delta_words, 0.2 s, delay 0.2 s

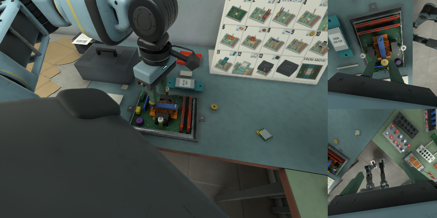R 306 84 -27, 0 100 0, 73 0 -69, 110. L -18 304 277, 0 100 0, -56 0 -83, 36. Base. Head 43 54. Camera 401, 0 81 59, 100 0 0

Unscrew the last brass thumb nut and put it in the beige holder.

R down 1 tipaway 0 L left 18 down 30 near 2 cw 3 B500500500
